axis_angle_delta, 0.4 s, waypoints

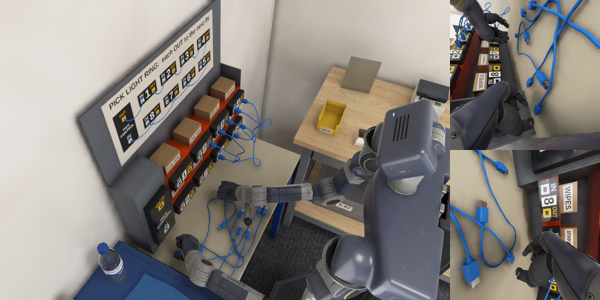R 549 -97 56, 24 -56 -79, 92 39 0, 16, tips 15 25 124, 15 69 126, 6 44 74, -10 41 65, -22 39 60. L 601 205 40, 69 15 -70, -21 98 -1, 15, tips 15 -25 124, 16 -68 126, 6 -43 74, -10 -40 66, -22 -39 59. Base. Camera 194 637 1280, 30 -58 -76, -89 -46 1

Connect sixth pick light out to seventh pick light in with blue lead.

right position: 1.3 -0.2 -1.2; rotation: 0.47 -0.78 -0.40 0.2; gripper: 1.6; thumb: 0.0 0.0 0.0; index: 0.0 0.0 0.0; middle: 0.0 0.0 -0.1; ring: 0.0 0.0 0.0; little: 0.0 0.0 0.0
left position: 0.0 0.1 0.1; gripper: 1.4; thumb: 0.0 0.0 0.0; index: 0.0 0.0 0.0; middle: 0.0 0.0 0.0; ring: 0.0 0.0 0.0; little: 0.0 0.0 0.0
base: 0.0 0.0 0.0
